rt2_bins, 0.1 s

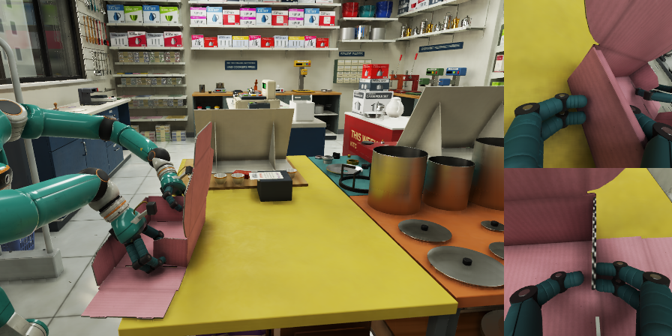R 573 -130 831, 59 -7 -80, -13 -99 -1, 13, tips 0 -14 129, 12 16 130, -12 15 129. L 606 101 846, 43 -73 -53, -50 -68 54, 24, tips 0 31 129, 12 -9 129, -12 -10 128. Base. Camera 714 -809 1254, 9 95 -29, 100 -10 0

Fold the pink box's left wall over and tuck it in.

0 128 128 128 128 128 128 154 128 125 128 128 131 129 128 132 130 128 128 128 128 128 128 238 128 128 128 128 128 128 128 128 128 128 128 128
